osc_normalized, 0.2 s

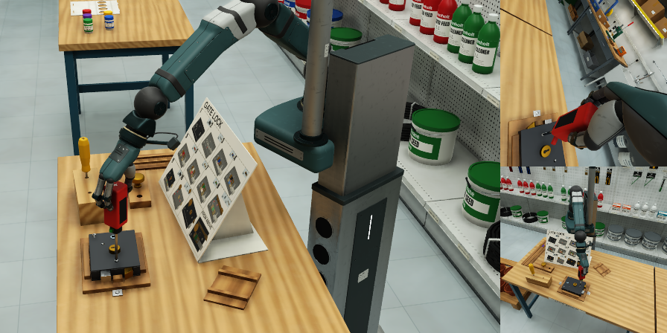R 73 681 224, 15 0 -99, -17 99 -3, 39, tips 14 19 124, 23 72 125, 7 74 126. Base. Camera -1122 1404 1080, 63 -61 -48, -68 -73 3

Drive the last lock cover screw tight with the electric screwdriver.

[-0.022, -0.013, 0.000, 0.012, -0.061, 0.096, 0.52, 0.000, 0.000, 0.000, 0.000, 0.000, 0.000, 0.000, 0.000, 0.000, 0.000, 0.000, 0.000]
